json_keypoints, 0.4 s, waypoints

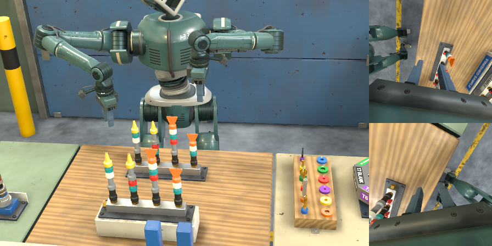R 378 -230 148, -1 -1 -100, -86 -51 1, 36. L 439 134 282, 0 -1 -100, 99 -10 0, 36. Base. Camera 2140 229 1179, -86 -8 -51, -6 100 -6
{"right": {"points": [378.7, -229.1, 267.8, 402.0, -215.9, 147.5, 353.7, -244.5, 148.1]}, "left": {"points": [438.6, 134.6, 401.7, 466.4, 130.9, 281.7, 411.1, 136.7, 281.6]}, "base": [0.0, 0.0, 0.000]}

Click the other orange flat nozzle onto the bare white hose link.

{"done": true}
